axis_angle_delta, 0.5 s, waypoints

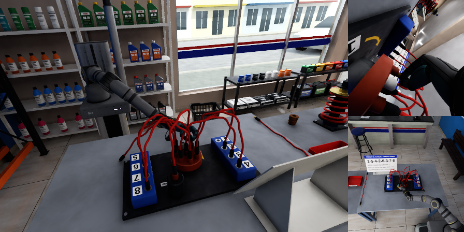R 621 432 112, 100 -8 -3, 8 98 18, 10, tips 8 27 103, 14 49 105, 4 50 105. Base. Camera 1149 250 531, -86 19 -48, 24 97 -5

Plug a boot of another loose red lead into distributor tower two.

position: -0.3 0.0 -1.5; rotation: 0.92 0.38 0.06 0.8; gripper: 0.0; thumb: 0.8 2.5 -1.0; index: 0.3 -1.7 -0.7; middle: 0.0 -0.9 -0.4
base: 0.0 0.0 0.0
